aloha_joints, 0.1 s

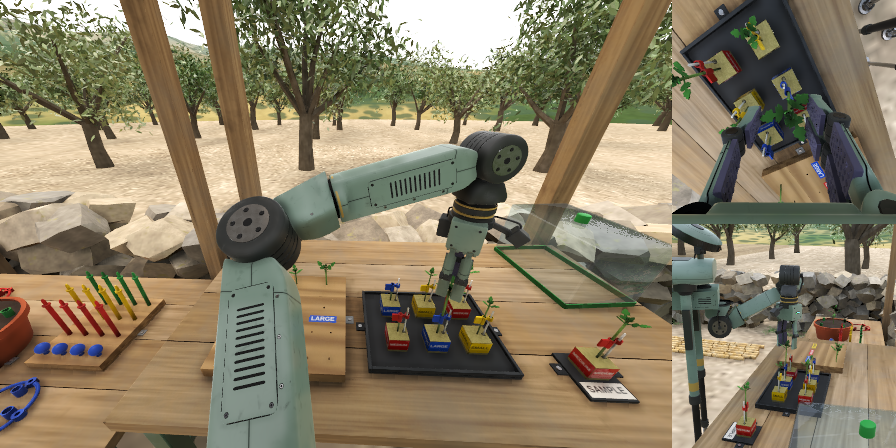R joints 0 117 71 96 60 104 39, 485 -375 169, 0 -1 -100, -60 80 0, 48. Torso joints 607. Base. Camera 241 -32 478, 83 -32 -46, -35 -94 0
[-0.004, 2.038, 1.236, 1.681, 1.050, 1.808, 0.673, 0.40, 0.607, 0.000, 0.000, 0.000]

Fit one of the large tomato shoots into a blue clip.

[-0.008, 2.028, 1.244, 1.697, 1.058, 1.796, 0.667, 0.40, 0.607, 0.000, 0.000, 0.000]
